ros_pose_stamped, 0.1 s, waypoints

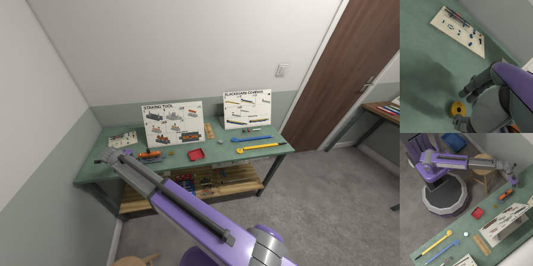R 641 513 837, 0 0 -100, 100 0 0, 27, tips 14 26 123, 24 67 123, 6 69 123, -8 28 65, -17 31 56. Base. Head -10 41. Camera 39 158 1544, 74 -13 -66, -17 -98 0
pose: {position: {x: 0.6407, y: 0.5134, z: 0.8366}, orientation: {x: 0.707, y: 0.708, z: -0.002, w: 0.000}}
gripper: {position: 0.0269}
thumb: {thumb_x: 0.0143, thumb_y: 0.0264, thumb_z: 0.1226}
index: {index_x: 0.0238, index_y: 0.0674, index_z: 0.1229}
middle: {middle_x: 0.0057, middle_y: 0.0692, middle_z: 0.1232}
ring: {ring_x: -0.0077, ring_y: 0.0283, ring_z: 0.0646}
little: {little_x: -0.0169, little_y: 0.0311, little_z: 0.0564}
base: {forward: 0.0000, left: 0.0000, turn_left: 0.000}
head: {pan: -0.175, tilt: 0.715}

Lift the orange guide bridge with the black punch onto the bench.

pose: {position: {x: 0.6407, y: 0.5134, z: 0.8666}, orientation: {x: 0.707, y: 0.708, z: -0.003, w: 0.000}}
gripper: {position: 0.0416}
thumb: {thumb_x: 0.0142, thumb_y: 0.0187, thumb_z: 0.1226}
index: {index_x: 0.0238, index_y: 0.0751, index_z: 0.1229}
middle: {middle_x: 0.0057, middle_y: 0.0764, middle_z: 0.1232}
ring: {ring_x: -0.0087, ring_y: 0.0293, ring_z: 0.0696}
little: {little_x: -0.0179, little_y: 0.0311, little_z: 0.0614}
base: {forward: -0.0001, left: 0.0001, turn_left: 0.001}
head: {pan: -0.170, tilt: 0.710}
